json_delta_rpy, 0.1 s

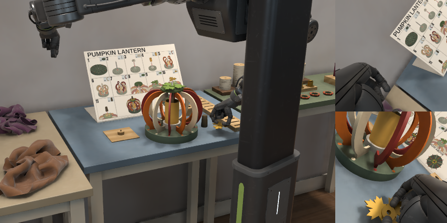R 234 -163 835, -5 16 -99, 96 27 0, 9, tips 15 24 91, 15 52 91, 5 38 54, -8 35 49, -18 34 44. L 577 329 1110, 0 -1 -100, -82 57 -1, 19, tips 14 -17 91, 14 -61 92, 5 -36 62, -8 -33 56, -18 -33 50. Base. Camera -823 1020 1472, 71 -61 -35, -65 -76 1

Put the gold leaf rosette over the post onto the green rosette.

{"right": {"position": {"x": -0.2, "y": 0.1, "z": 20.3}, "rotation": {"roll": 0.0, "pitch": 0.0, "yaw": 3.4}, "grip": 0.00}}
